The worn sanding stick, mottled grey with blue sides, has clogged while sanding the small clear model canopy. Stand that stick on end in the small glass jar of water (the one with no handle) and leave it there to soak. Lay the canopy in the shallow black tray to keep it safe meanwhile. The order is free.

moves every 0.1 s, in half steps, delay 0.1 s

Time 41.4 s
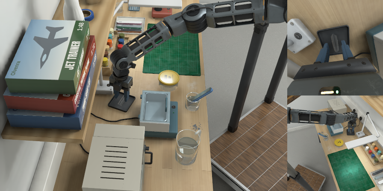C545 R472802548500600500591500457044e552710576

R502422499500500500540
R503444501500500500532
R504468498
R503484501
hold
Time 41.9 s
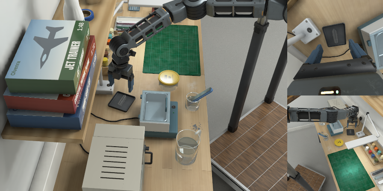C545 R472786548499600500591501458089e551700582

R503496501
hold
hold
hold
hold
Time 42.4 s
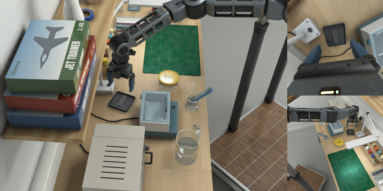C545 R472786548499600500591501458094e551699583

hold
hold
hold
hold
hold
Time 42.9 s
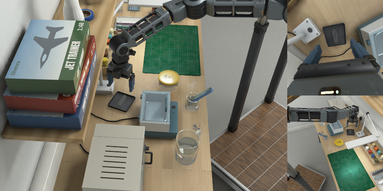C545 R472786548500600500591501458094e551699582

hold
hold
hold
hold
